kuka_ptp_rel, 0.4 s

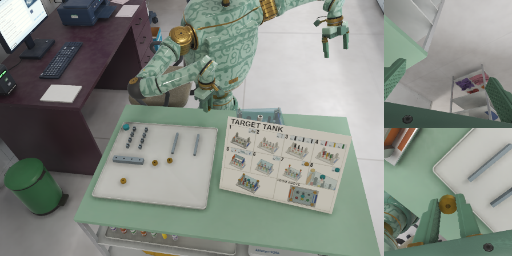R joints 73 65 -54 134 143 -136 -84, 356 -275 162, 0 0 -100, 36 -93 0, 22. L joints 135 85 -110 127 119 -102 74, 428 378 231, 38 0 -92, 0 100 0, 110. Torso joints 307. Base. Camera 1189 -738 1056, -62 28 -73, 49 87 -8

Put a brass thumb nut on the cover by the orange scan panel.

R: PTP_REL {A1 6.95, A2 -11.54, A3 -8.16, A4 -3.18, A5 -0.29, A6 -0.77, A7 -7.21}
R: GRIP(0.2)
L: PTP_REL {A1 -0.10, A2 0.04, A3 -0.07, A4 0.03, A5 -0.16, A6 0.14, A7 -0.06}
